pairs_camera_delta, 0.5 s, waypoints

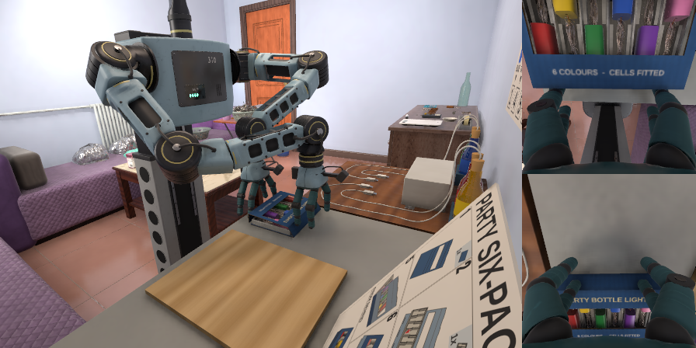R 136 103 725, 9 95 31, -56 30 -77, 84, tips 19 -50 131, 19 50 131, -19 51 131, -19 -51 131. L -7 87 823, 9 94 31, -56 31 -77, 112, tips 18 66 131, 19 -67 131, -19 -66 131, -19 66 131. Base. Camera 1140, -5 -94 -34

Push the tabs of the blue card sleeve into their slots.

R: position x=+10 y=+14 z=-2 rotation rx=-0.1 ry=-0.1 rz=+0.0 grip=-1 thumb thumb_x=+0 thumb_y=+0 thumb_z=+0 index index_x=+0 index_y=+0 index_z=+0 middle middle_x=+0 middle_y=-3 middle_z=+0 ring ring_x=+0 ring_y=+1 ring_z=+1 | L: position x=+16 y=+3 z=-10 rotation rx=-0.2 ry=+0.2 rz=-0.1 grip=-10 thumb thumb_x=+1 thumb_y=-2 thumb_z=+1 index index_x=+0 index_y=+5 index_z=+2 middle middle_x=+0 middle_y=+0 middle_z=+0 ring ring_x=+0 ring_y=+0 ring_z=+0 | base forward=+0 left=+0 turn_left=+0.0
